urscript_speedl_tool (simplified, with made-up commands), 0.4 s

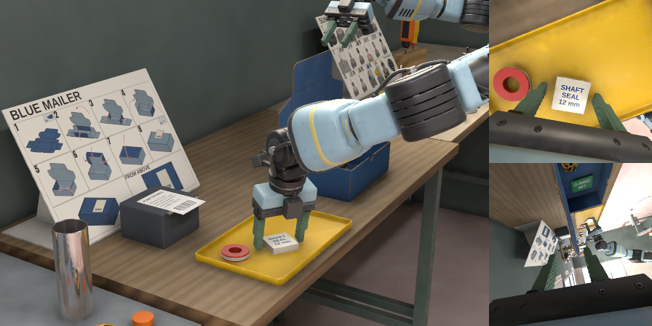R 224 353 1839, -43 56 -71, 84 -3 -53, 44. L 68 635 1310, -8 98 19, 92 0 40, 78. Base. Camera 1436, 0 34 94, 100 0 0

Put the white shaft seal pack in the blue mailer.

right: speedl(in_tool([0.000, 0.000, 0.000, 0.00, 0.00, 0.00]), a=5)
right: rq_move(153)
left: speedl(in_tool([0.000, 0.000, 0.000, 0.00, 0.00, 0.00]), a=5)
left: rq_move(91)
set_base([0.000, 0.000, 0.000])
